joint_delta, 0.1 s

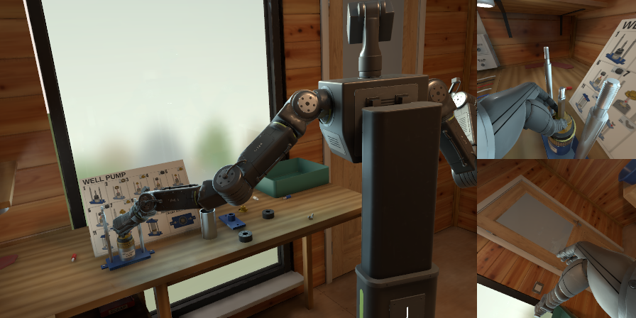R joints -12 25 58 131 77 -56 77, 399 -433 461, 75 65 12, 66 -74 -16, 81, tips 13 -10 103, 18 89 104, 3 90 105, -11 90 102, -24 88 86. L joints -24 47 44 59 37 -29 70, 262 806 116, 62 12 -77, 20 -98 0, 6, tips 13 -27 104, 13 -54 105, 5 -38 53, -9 -36 47, -18 -35 43. Torso joints 893. Base. Camera -973 601 656, 95 -17 -26, -20 -98 -8

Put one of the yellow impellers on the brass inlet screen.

R500500500500500500501500 L501500499498499500500501t500501500i500499500m500500500r500500500l500500500 B500500500
